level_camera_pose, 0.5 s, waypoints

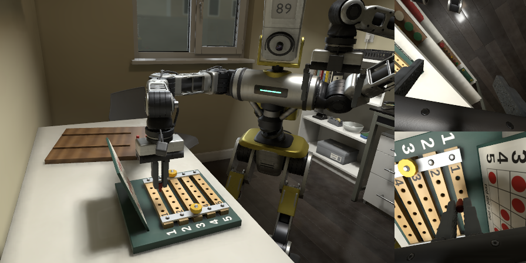R -81 383 640, 0 100 0, -92 0 -39, 11. L 347 165 720, 0 100 0, 90 0 -45, 110. Base. Camera 486, 1 35 94, 100 -4 0
R480596410500600500408500461011 L587541430500600500590500455110 B500500500

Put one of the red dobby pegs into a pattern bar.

R479607410500600500408500461000
